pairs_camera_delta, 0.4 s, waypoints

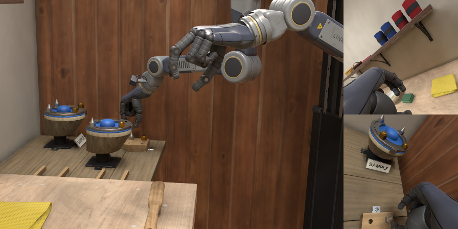R -140 30 1681, -2 97 23, -80 -15 58, 15, tips 14 26 124, 16 69 125, 6 43 74, -10 40 66, -21 39 59. L 28 -68 907, -50 86 7, 81 44 40, 36, tips 15 -21 125, 24 -72 125, 6 -72 125, -10 -40 66, -21 -39 59. Base. Camera 501, 2 -97 -23

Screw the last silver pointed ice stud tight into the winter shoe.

R: position x=-1 y=+43 z=+12 rotation rx=+0.5 ry=-1.3 rz=-0.4 thumb thumb_x=+0 thumb_y=+0 thumb_z=+0 index index_x=+0 index_y=+0 index_z=+0 middle middle_x=+0 middle_y=+0 middle_z=+0 ring ring_x=+0 ring_y=+0 ring_z=+0 little little_x=+1 little_y=+0 little_z=+0 | L: position x=+0 y=+0 z=+0 grip=-1 thumb thumb_x=+0 thumb_y=+0 thumb_z=+0 index index_x=+0 index_y=+0 index_z=+0 middle middle_x=+0 middle_y=+0 middle_z=+0 ring ring_x=+0 ring_y=+0 ring_z=-1 little little_x=+0 little_y=+0 little_z=+0 | base forward=+0 left=+0 turn_left=+0.0
